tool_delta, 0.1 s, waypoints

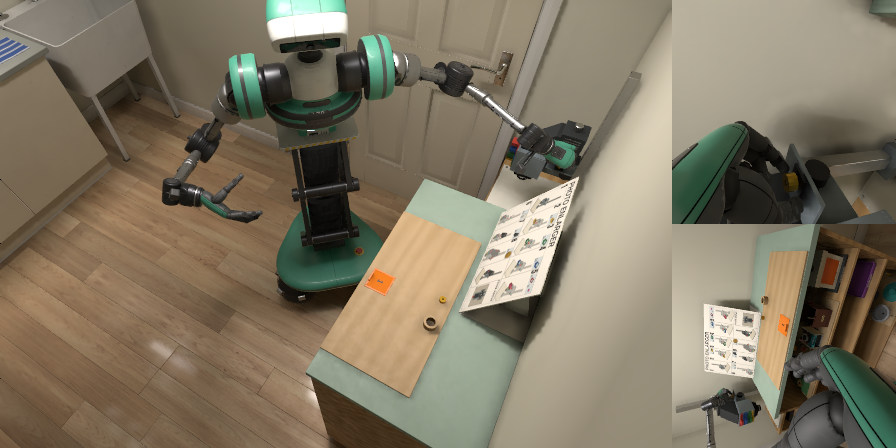R -295 961 812, 91 -16 39, 40 65 -65, 96, tips 15 -12 123, 21 106 124, 4 106 125, -13 107 122, -28 104 102. L 719 1112 1040, 41 76 50, -79 2 62, 16, tips 15 -25 124, 15 -68 125, 6 -44 74, -9 -40 66, -21 -39 60. Base. Camera 2064, -3 81 59, 100 4 0

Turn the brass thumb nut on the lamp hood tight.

R500500500499500500500t500500500i500500500 L501500500500500501493t500495500i500504500m501499499r500500499l500500499 B500500500
